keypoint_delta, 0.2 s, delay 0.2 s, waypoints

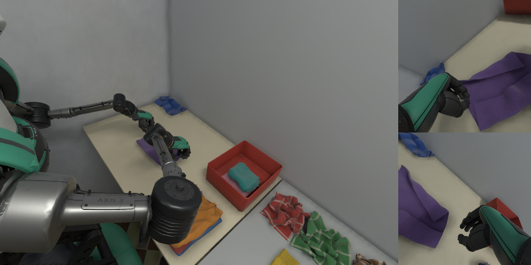R -52 619 586, 2 100 2, 70 -3 71, 12, tips 15 33 124, 21 60 125, 4 61 125, -13 61 121, -27 63 110. L -222 642 773, 0 100 0, -75 0 -66, 1, tips 16 -41 122, 21 -55 124, 4 -60 124, -12 -60 121, -28 -62 110. Base. Camera 707, 5 63 77, 100 -8 0

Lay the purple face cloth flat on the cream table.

R500501500504499504497499498t500500500i500500500m500500500r500500500l500500500 L505520500492500493508500507t500508503i500494502m500499501r500499500l500499500 B500500500
